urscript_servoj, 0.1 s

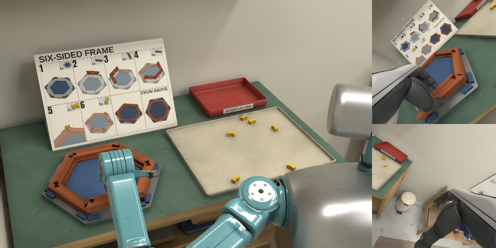R joints 166 68 -80 110 109 -115 47, 371 -333 300, 0 0 -100, 100 0 0, 96, tips 15 -12 123, 21 106 124, 4 106 125. L joints 125 138 -73 122 92 -81 4, 257 584 65, 6 2 -100, -93 -35 -7, 23, tips 15 -27 124, 21 -65 125, 5 -65 126. Torso joints 143. Base. Camera -648 448 891, 83 -4 -56, -3 -100 3
servoj([2.8978, 1.1912, -1.3996, 1.9182, 1.9103, -2.0085, 0.8148]) # right
rq_move(0) # right
set_thumb([0.015, -0.012, 0.123]) # right
set_index([0.021, 0.106, 0.124]) # right
set_middle([0.004, 0.106, 0.125]) # right
servoj([2.1819, 2.4111, -1.2666, 2.1362, 1.6004, -1.4195, 0.0621]) # left
rq_move(193) # left
set_thumb([0.015, -0.027, 0.124]) # left
set_index([0.021, -0.065, 0.125]) # left
set_middle([0.005, -0.065, 0.126]) # left
set_torso([0.143])
set_base([0.000, 0.000, 0.0000])

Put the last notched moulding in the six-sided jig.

servoj([2.1916, 2.4248, -1.2829, 2.1493, 1.5927, -1.4026, 0.0486]) # left
rq_move(232) # left
set_thumb([0.018, -0.052, 0.116]) # left
set_index([0.020, -0.049, 0.120]) # left
set_middle([0.005, -0.055, 0.122]) # left
set_base([0.000, 0.000, 0.0003])
